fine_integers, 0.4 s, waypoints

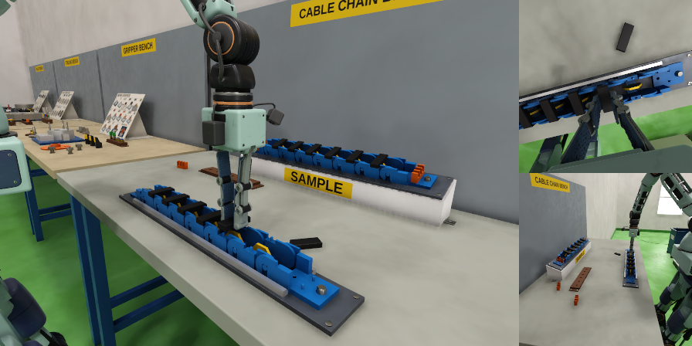R 352 -299 77, 1 0 -100, 1 -100 0, 22. Base. Camera 39 -666 282, 69 68 -26, 70 -71 2
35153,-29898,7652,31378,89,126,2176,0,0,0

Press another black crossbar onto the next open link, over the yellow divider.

35211,-29805,6933,31379,84,125,0,15,-5,0
